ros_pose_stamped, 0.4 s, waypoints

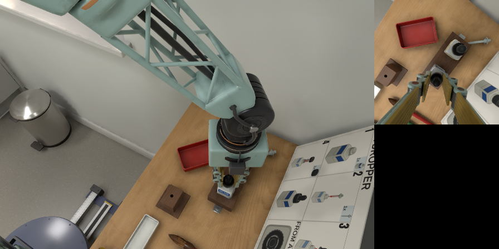R 675 558 962, 0 0 -100, 88 47 0, 32. Camera 749 260 1689, -31 46 -83, 87 49 -4
pose: {position: {x: 0.6747, y: 0.5579, z: 0.9618}, orientation: {x: 0.514, y: 0.858, z: 0.000, w: 0.000}}
gripper: {position: 0.0320}

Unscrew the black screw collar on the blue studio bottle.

pose: {position: {x: 0.6755, y: 0.5583, z: 0.9618}, orientation: {x: 0.203, y: 0.979, z: 0.000, w: 0.000}}
gripper: {position: 0.0215}
